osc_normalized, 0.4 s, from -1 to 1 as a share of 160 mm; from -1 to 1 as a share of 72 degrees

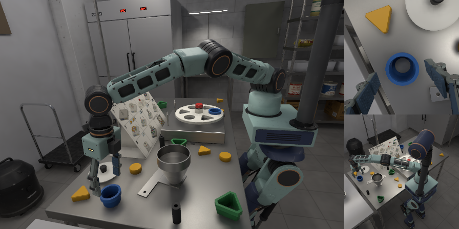R 585 437 92, 14 -2 -99, -16 -99 0, 84. Base. Camera 257 839 502, 22 -90 -38, -98 -21 -6

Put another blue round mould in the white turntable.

[-0.015, 0.005, -0.192, 0.000, 0.000, 0.000, -0.22, 0.000, 0.000, 0.000]
